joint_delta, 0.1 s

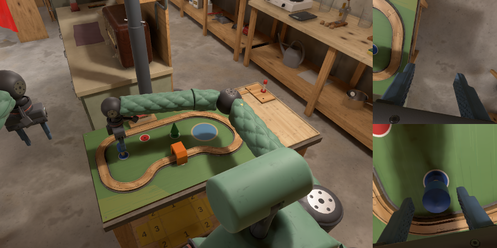R joints 94 7 -86 86 93 -94 -10, 747 221 102, 0 1 -100, -100 0 0, 60. L joints 149 67 -123 107 116 -106 37, 621 480 364, 0 0 -100, -1 100 0, 54. Torso joints 442. Base. Camera -121 265 965, 67 -29 -68, -41 -91 -2

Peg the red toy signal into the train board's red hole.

R515536516521516481488500 L500500500500500501501500 B500500500
